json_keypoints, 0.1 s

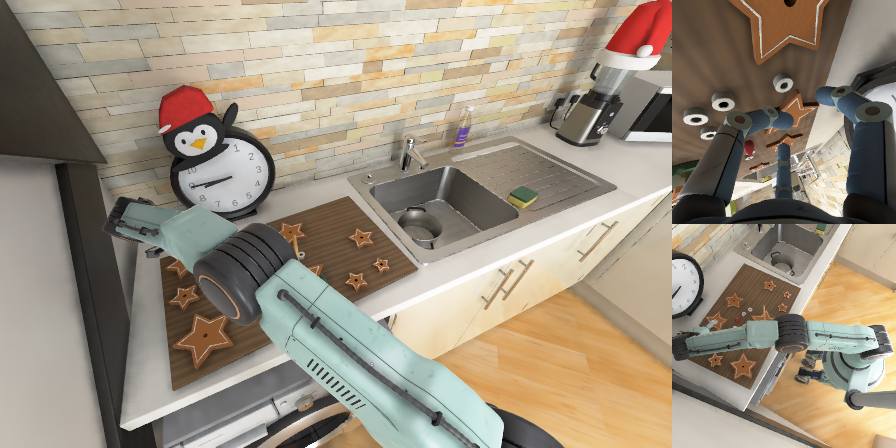R 666 215 961, 29 -43 -86, 69 -53 50, 56, tips 0 3 134, 40 23 146, -52 30 147. Base. Camera 45 169 1539, 64 -36 -68, -49 -87 0
{"arm": {"points": [631.6, 266.7, 1064.0, 640.1, 235.3, 942.3, 692.7, 195.0, 980.4], "thumb": [0.0, 2.6, 134.3], "index": [39.6, 23.0, 146.2], "middle": [-52.2, 30.0, 146.6]}, "base": [0.0, 0.0, 0.000]}

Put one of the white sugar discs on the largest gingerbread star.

{"arm": {"points": [631.5, 266.5, 1064.1, 641.9, 233.6, 943.9, 690.5, 196.3, 979.1], "thumb": [0.0, 0.5, 137.0], "index": [34.0, 19.6, 146.2], "middle": [-51.8, 29.8, 146.6]}, "base": [0.1, -0.1, 0.000]}
